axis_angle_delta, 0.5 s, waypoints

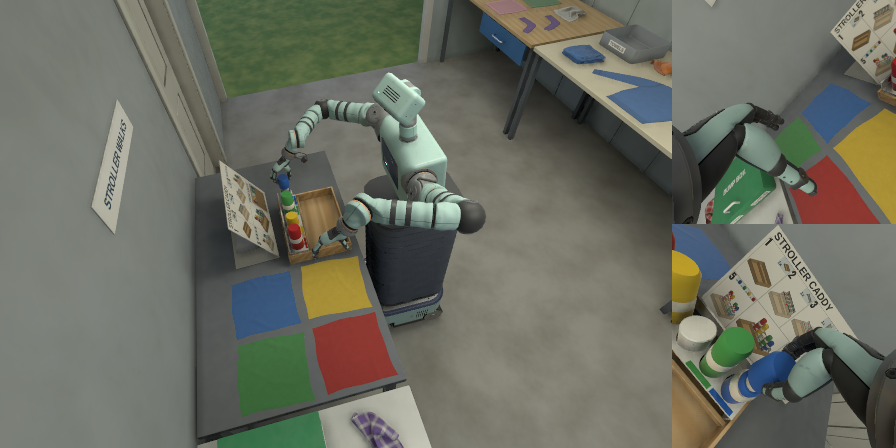R 518 -188 214, 0 0 -100, 98 19 0, 40, tips 14 12 104, 17 65 105, 4 64 105. L 414 378 397, 0 0 -100, -100 0 0, 81, tips 13 10 103, 18 -89 104, 3 -90 105. Base. Camera 499 1064 1356, -10 -63 -77, -97 23 -7

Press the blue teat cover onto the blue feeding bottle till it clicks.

right position: 0.0 0.0 -1.4; gripper: 2.6; thumb: 0.3 3.4 -1.1; index: 0.0 -2.2 -0.6; middle: 0.0 -1.3 -0.4
left position: 0.0 0.0 0.0; rotation: 0.96 -0.29 -0.01 0.1
